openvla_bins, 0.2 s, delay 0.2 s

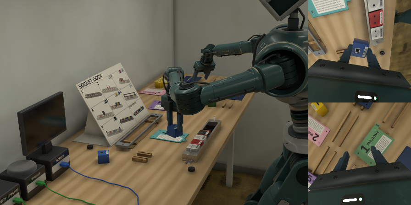R 264 -141 2435, -17 66 73, 92 -16 35, 66. L 82 93 1679, 2 95 32, 66 23 -71, 43. Base. Camera 757, -2 -95 -32

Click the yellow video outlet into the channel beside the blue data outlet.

128 128 128 128 128 128 153 128 128 128 128 128 128 78 124 106 135
